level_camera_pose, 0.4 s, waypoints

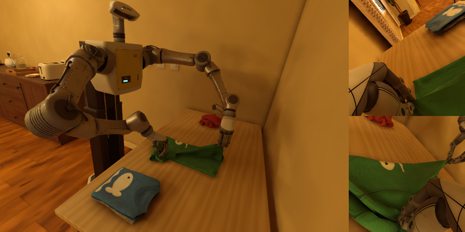R -42 527 721, 2 100 1, 98 -2 21, 0, tips 19 53 131, 25 59 136, 6 60 136, -11 53 132. L 279 443 715, -1 100 -2, 28 2 96, 0, tips 19 -50 131, 25 -64 136, 7 -59 134, -11 -56 131. Base. Camera 1313, 3 39 92, 100 -8 0
R489632430502600501598498521000t500500500i500500500m500500500r500500500 L570611429499600498528502596000t500500500i500500500m500500500r500500500 B500500500

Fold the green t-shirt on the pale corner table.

R488633429502600501598498522000t497485503i500503499m500503500r500512501 L570611429500600498527502596000t502480490i497519493m499507496 B501500500
